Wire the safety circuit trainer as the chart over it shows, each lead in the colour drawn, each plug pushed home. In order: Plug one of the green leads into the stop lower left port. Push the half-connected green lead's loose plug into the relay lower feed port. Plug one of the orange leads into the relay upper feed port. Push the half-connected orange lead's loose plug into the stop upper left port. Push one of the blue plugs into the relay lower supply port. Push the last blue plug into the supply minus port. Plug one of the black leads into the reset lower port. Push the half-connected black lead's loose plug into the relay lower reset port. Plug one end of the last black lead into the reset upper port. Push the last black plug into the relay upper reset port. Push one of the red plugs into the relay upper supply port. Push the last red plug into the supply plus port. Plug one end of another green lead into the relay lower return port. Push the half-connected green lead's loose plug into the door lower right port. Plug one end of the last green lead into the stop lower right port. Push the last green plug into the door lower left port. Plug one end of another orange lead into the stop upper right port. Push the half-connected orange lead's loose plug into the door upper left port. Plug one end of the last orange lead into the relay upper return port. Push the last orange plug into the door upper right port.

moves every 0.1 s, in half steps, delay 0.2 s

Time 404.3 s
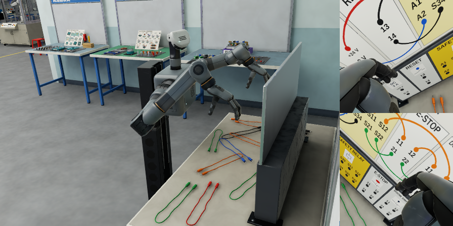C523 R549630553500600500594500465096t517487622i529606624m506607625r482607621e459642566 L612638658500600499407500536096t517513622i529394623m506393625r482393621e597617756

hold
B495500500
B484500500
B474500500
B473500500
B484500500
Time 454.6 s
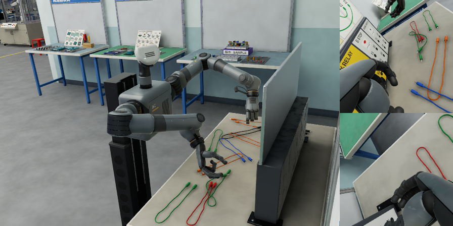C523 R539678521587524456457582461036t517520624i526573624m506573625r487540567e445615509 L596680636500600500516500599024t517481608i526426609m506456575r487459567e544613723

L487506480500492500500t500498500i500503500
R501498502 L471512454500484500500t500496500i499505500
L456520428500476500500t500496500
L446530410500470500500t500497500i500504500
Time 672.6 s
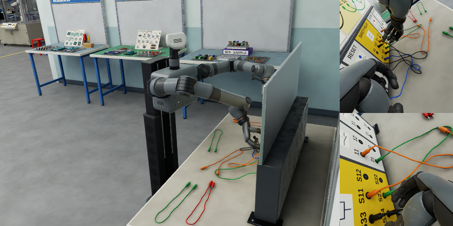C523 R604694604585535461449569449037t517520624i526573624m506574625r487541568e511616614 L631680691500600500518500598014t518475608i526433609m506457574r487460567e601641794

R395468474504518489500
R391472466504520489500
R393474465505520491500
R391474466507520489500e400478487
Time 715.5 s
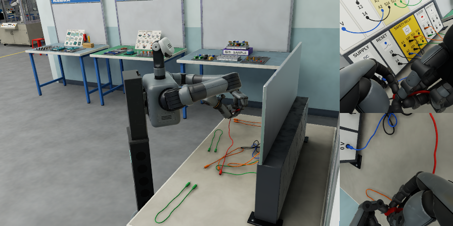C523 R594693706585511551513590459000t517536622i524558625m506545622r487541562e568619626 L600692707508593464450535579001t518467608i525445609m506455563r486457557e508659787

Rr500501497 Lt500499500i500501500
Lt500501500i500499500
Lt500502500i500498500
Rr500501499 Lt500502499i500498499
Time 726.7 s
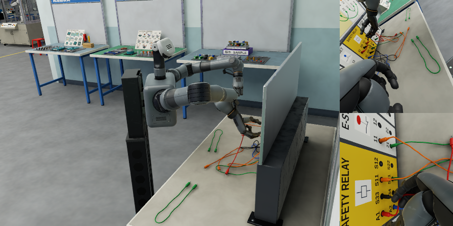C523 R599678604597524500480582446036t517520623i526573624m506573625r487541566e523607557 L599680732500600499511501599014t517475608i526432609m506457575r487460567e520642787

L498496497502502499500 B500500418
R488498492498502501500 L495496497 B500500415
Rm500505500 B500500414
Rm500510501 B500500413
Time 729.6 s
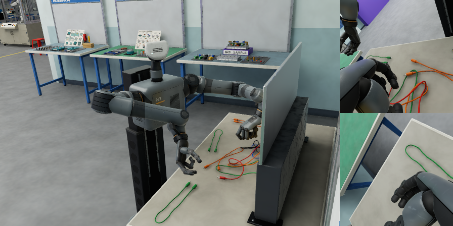C523 R513678528568524431447582477036t517520623i526573624m506573624r487541566e423607550 L583690599500600500595500531014t517475608i526432609m506457575r487460567e591652689

L427570438498534501500e471532416
L431576440497532500500
L434578443499530498500
L445564454499524498500
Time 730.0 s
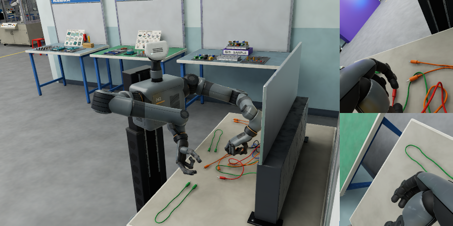C523 R513678528568524431447582477036t517520623i526573624m506573624r487541566e423607550 L567704585499600501600501505014t517475608i526432609m506457575r487460567e586659670

L461546467497518500500
L482524484
L496506495500502500500
L501500502
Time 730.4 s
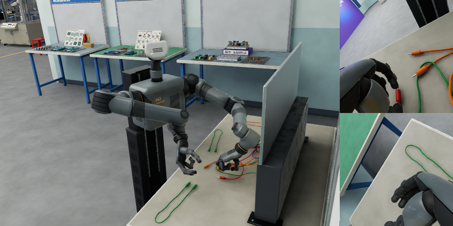C523 R513678528568524431447582477036t517520623i526573624m506573624r487541566e423607550 L555718575500600500599500486014t517475608i526432609m506457575r487460567e578664655

hold
hold
hold
hold
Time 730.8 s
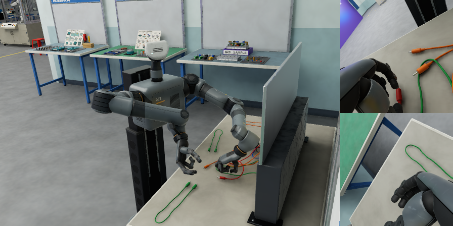C523 R513678528568524431448582477036t517520623i526573624m506573624r487541566e423607550 L555719574500600500599500485014t517475608i526432609m506457575r487460567e577664654

R498498501
hold
hold
hold
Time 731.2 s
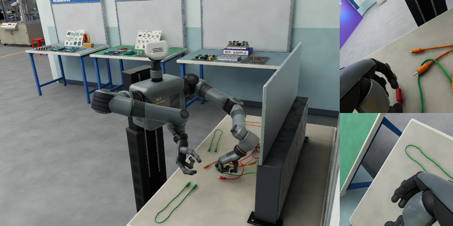C523 R512678528568524431448582477036t517520623i526573624m506573624r487541566e423607550 L555719574500600500599500485014t517475608i526432609m506457575r487460567e577664654

R480500488500502500500 L500486500
R458500472500506500500 L502470503
R430500456500512500500 L510452510500492500500
R412500447500516500500 L522444521500482500500
R414498446500516500500 L545444544500466500500e542480572
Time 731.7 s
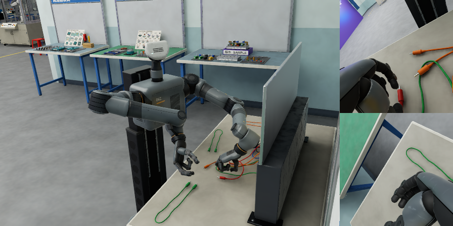C523 R510678526567524430447582478036t517520623i526573624m506573624r487541566e418608551 L555717574500600500599500485014t517475608i526432609m506457575r487460567e578663654

R430498456498512501500 L565450563500454500500e547480601
R460498476498508501500 L580452572500446500500e541478616
R485498491 L581452573498444501500
L580452572500442500500
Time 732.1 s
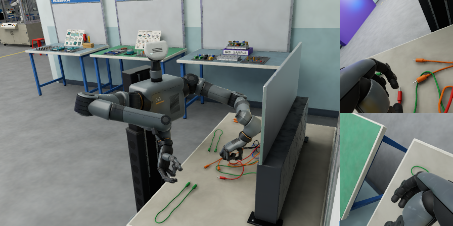C523 R491678514559524423445582484036t517520623i526573624m506573624r487541566e401612558 L564704582501600500600499508014t517475608i526432609m506457575r487460567e586659669

L577454571501444502500
L577452571501444502500
L577452571500442500500
R498500501 L577452571500444500500e486440598
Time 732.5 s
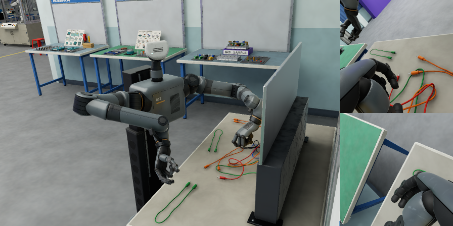C523 R489678513558524422445582484036t517520623i526573624m506573624r487541566e400612559 L581694598500600500587500549014t517475608i526432609m506457575r487460567e591653694

L575454568500446500500
L563460557500456500500
L542472540500470500500
L523486520502484499500
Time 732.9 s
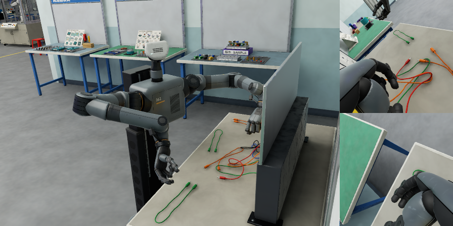C523 R489678513558524422445582484036t517520623i526573624m506573624r487541566e399612559 L598684613500600499559500580014t517475608i526432609m506457575r487460567e588642715

hold
R502500499 L501502502501500502500
hold
L501500502500500500500
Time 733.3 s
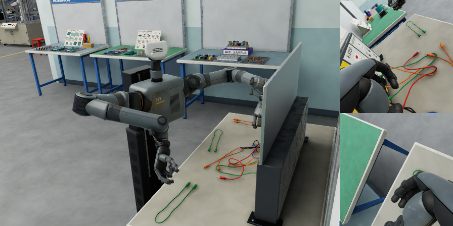C523 R488678513558524422445582484036t517520623i526573624m506573624r487541566e399612559 L604680618501600500547500588014t517475608i526432609m506457575r487460567e585637721

hold
hold
L499500498
L498500497e502494496
L493500495500502500500e502488496
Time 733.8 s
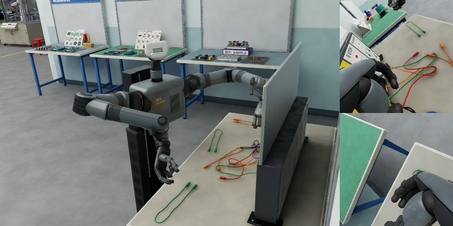C523 R489678513558524422445582484036t517520623i526573624m506573624r487541566e400612559 L604680619500600500547500588014t517475608i526432609m506457575r487460567e585637721

L491500492502504499500e502480493
L491502489502504499500e503472490
L493502491500504500500e503466488
L495500494e500458490
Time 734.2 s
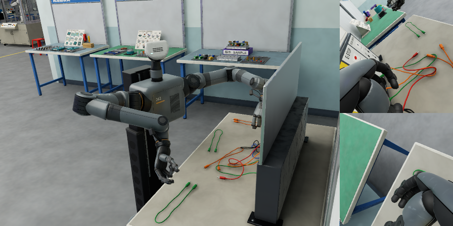C523 R489678513558524422445582484036t517520623i526573624m506573624r487541566e400611559 L603680618500600501549499587014t517475608i526432609m506457575r487460567e586634720

L500500500500500500500e496458495
L502500503e495460497
L505498506500498500500e493464501
L508496507500496500500e493468501
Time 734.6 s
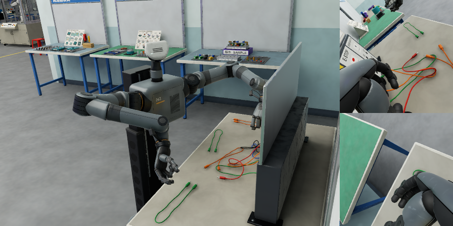C523 R489678513558524422445582484036t517520623i526573624m506573624r487541566e400612559 L602681616500600501550499586014t517475608i526432609m506457575r487460567e586626718

L507498509498496501500e492476503
L507498509498496501500e494484505
L505498506498496501500e495488504
hold
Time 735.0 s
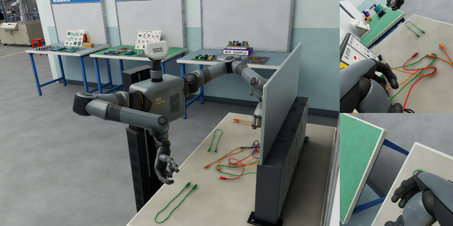C523 R489678513558524422445582484036t517520623i526573624m506573624r487541566e400612559 L603680617500600501548499587014t517475608i526432609m506457575r487460567e584619718

hold
L500500500
hold
hold
B500500496
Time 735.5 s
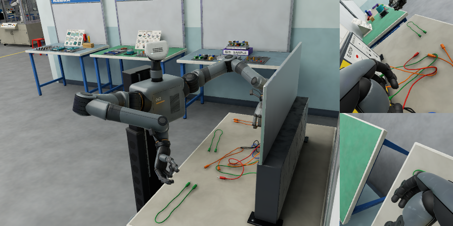C523 R489678513558524422445582484036t517520623i526573624m506573624r487541566e400612559 L604680618500600500547500588014t517475608i526432609m506457575r487460567e584618718

B500500484
B500500466
R496500498 L498500497 B500500448
R493502498 B500500437
L496498495 B500500434
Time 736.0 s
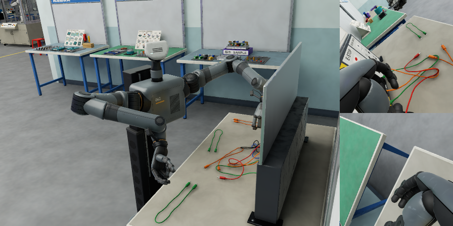C523 R485678513556524421444582486036t517520623i526573624m506573624r487541566e395612562 L603680615499600500549500587014t517475608i526432609m506457575r487460567e586618713

R497500500 B500500437
B500500444
B500500458
B500500476
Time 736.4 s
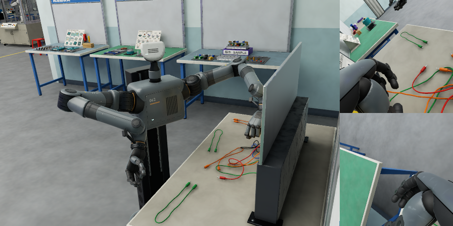C523 R455678511540524412443582496036t517520623i526573624m506573624r487541566e376612577 L590680590500600500564500577014t517475608i526432609m506457575r487460567e592618689

R504500502 L502500503
R506500501
R506498501
L501500502
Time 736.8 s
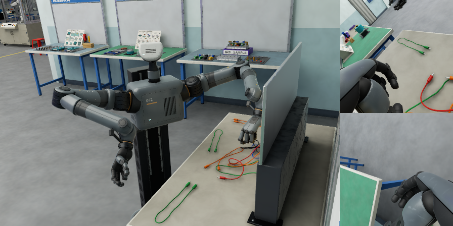C523 R438678513531524408443582502036t517520623i526573624m506573624r487541566e368612585 L580680577500600500572500569014t517475608i526432609m506457575r487460567e593618678

hold
hold
hold
hold
